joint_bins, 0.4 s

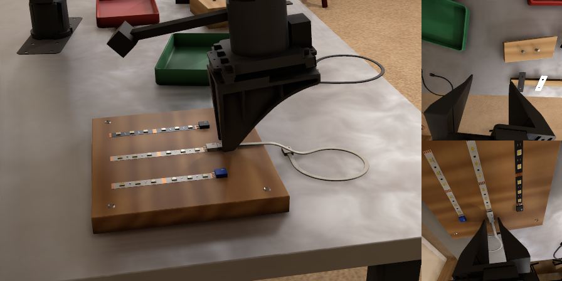R joints 24 19 102 54 91 15, 354 -160 33, 9 2 -100, -17 99 0, 24. L joints 0 25 77 79 88 -1, 397 295 108, -1 -3 -100, 1 100 -3, 75. Camera 354 -759 334, -2 89 -46, 100 1 -3

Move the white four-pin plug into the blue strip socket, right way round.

128 128 129 127 128 128 69 128 128 128 128 128 128 255
